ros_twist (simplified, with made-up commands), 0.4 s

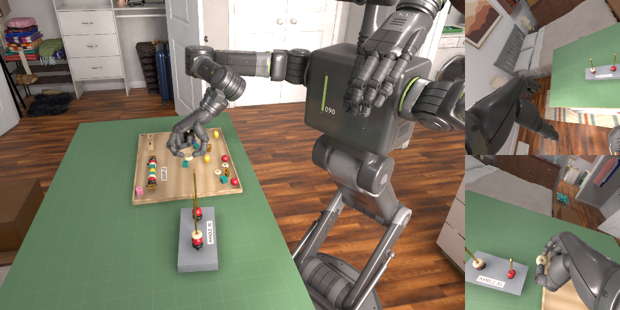R 491 -178 185, 20 22 -95, 75 -66 1, 11, tips 18 28 107, 18 64 109, 7 44 65, -10 41 58, -22 41 52. L 362 218 439, 0 0 -100, -100 0 0, 96, tips 15 12 123, 21 -106 124, 4 -106 125, -13 -107 122, -28 -104 102. Base. Camera 887 484 643, -55 -66 -51, -77 64 0

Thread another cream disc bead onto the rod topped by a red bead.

right_twist: {linear: {x: 0.022, y: 0.089, z: 0.025}, angular: {x: 0.01, y: -0.01, z: 0.20}}
right_gripper: {position: 0.000}
right_thumb: {thumb_x: 0.000, thumb_y: 0.000, thumb_z: 0.000}
right_index: {index_x: 0.000, index_y: 0.000, index_z: 0.000}
right_middle: {middle_x: 0.000, middle_y: 0.000, middle_z: 0.000}
right_ring: {ring_x: 0.000, ring_y: 0.000, ring_z: 0.000}
right_little: {little_x: 0.000, little_y: 0.000, little_z: 0.000}
left_twist: {linear: {x: 0.000, y: 0.001, z: 0.000}, angular: {x: 0.00, y: 0.00, z: 0.00}}
left_gripper: {position: 0.096}
left_thumb: {thumb_x: 0.000, thumb_y: 0.000, thumb_z: 0.000}
left_index: {index_x: 0.000, index_y: 0.000, index_z: 0.000}
left_middle: {middle_x: 0.000, middle_y: 0.000, middle_z: 0.000}
left_ring: {ring_x: 0.000, ring_y: 0.000, ring_z: 0.000}
left_little: {little_x: 0.000, little_y: 0.000, little_z: 0.000}
cmd_vel: {linear: {x: 0.000, y: 0.000}, angular: {z: 0.000}}
